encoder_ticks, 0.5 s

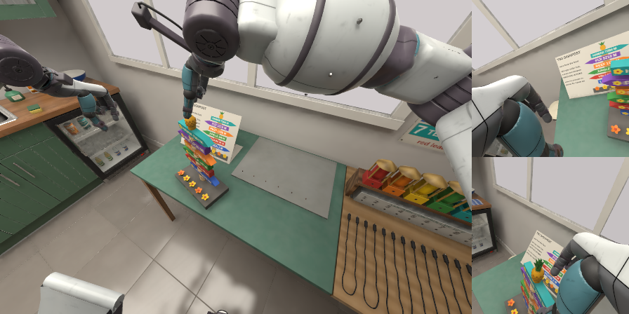R joints 107 17 -76 118 62 -83 99, 519 234 536, -4 37 -93, 99 17 3, 41, tips 21 16 153, 21 100 154, 9 55 93. L joints 102 100 -81 120 76 -67 33, 510 568 438, 0 0 -100, -98 -18 0, 26, tips 22 -26 153, 22 -90 155, 9 -55 93. Torso joints 550. Base. Head 12 46. Camera 132 17 752, 68 15 -71, 22 -98 0
3265,2239,1182,3395,2759,1101,3180,41,21,16,153,21,100,154,9,55,93,3213,3184,1128,3415,2908,1280,2428,26,22,-26,153,22,-90,155,9,-55,93,550,0,0,2048,2190,2567

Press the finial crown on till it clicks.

done
